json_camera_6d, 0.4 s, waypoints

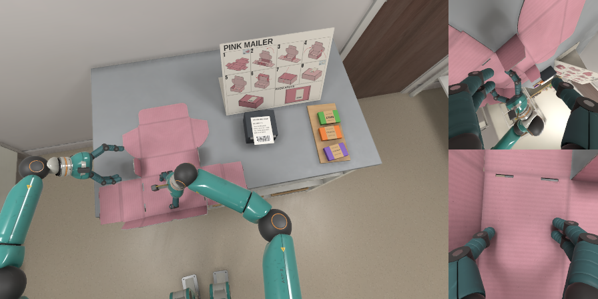R -213 162 966, -41 36 84, -30 -92 25, 93, tips 0 -55 146, 12 54 147, -12 54 147. L -372 49 887, 71 -2 70, 23 -94 -26, 93, tips 0 55 146, 12 -55 147, -12 -55 147. Base. Camera 1852, 1 -31 -95
{"right": {"position": [-0.213, 0.162, 0.966], "rotation": [-0.860, 0.148, -0.488, -0.302, -0.919, 0.252], "gripper": 0.093, "thumb": [0.000, -0.055, 0.146], "index": [0.012, 0.054, 0.147], "middle": [-0.012, 0.054, 0.147]}, "left": {"position": [-0.372, 0.049, 0.887], "rotation": [-0.663, -0.341, 0.667, 0.226, -0.940, -0.256], "gripper": 0.093, "thumb": [0.000, 0.055, 0.146], "index": [0.012, -0.055, 0.147], "middle": [-0.012, -0.055, 0.147]}, "base": [0.000, 0.000, 0.000]}

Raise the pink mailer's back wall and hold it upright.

{"right": {"position": [-0.212, 0.167, 0.978], "rotation": [-0.865, 0.147, -0.481, -0.294, -0.923, 0.247], "gripper": 0.092, "thumb": [0.000, -0.054, 0.147], "index": [0.012, 0.055, 0.147], "middle": [-0.012, 0.052, 0.148]}, "left": {"position": [-0.378, 0.068, 0.907], "rotation": [-0.584, 0.356, 0.730, -0.217, -0.935, 0.281], "gripper": 0.094, "thumb": [0.000, 0.056, 0.146], "index": [0.012, -0.054, 0.147], "middle": [-0.012, -0.055, 0.147]}, "base": [0.001, 0.000, 0.000]}
